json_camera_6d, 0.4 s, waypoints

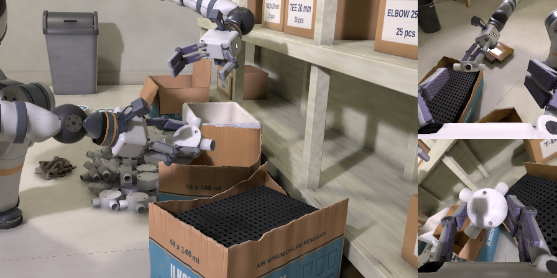R -51 2 917, 83 12 54, 24 79 -56, 63. L -30 -147 1012, -48 64 -59, -85 -18 49, 120. Camera 584, 2 -96 -29
{"right": {"position": [-0.051, 0.002, 0.917], "rotation": [0.496, -0.595, -0.632, 0.242, 0.794, -0.558], "gripper": 0.063}, "left": {"position": [-0.030, -0.147, 1.012], "rotation": [-0.208, -0.743, -0.637, -0.851, -0.184, 0.492], "gripper": 0.120}}

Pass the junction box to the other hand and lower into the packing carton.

{"right": {"position": [-0.075, -0.042, 0.929], "rotation": [0.299, -0.374, -0.878, 0.428, 0.875, -0.227], "gripper": 0.058}, "left": {"position": [-0.049, -0.142, 0.996], "rotation": [-0.217, -0.810, -0.545, -0.828, -0.142, 0.542], "gripper": 0.120}}
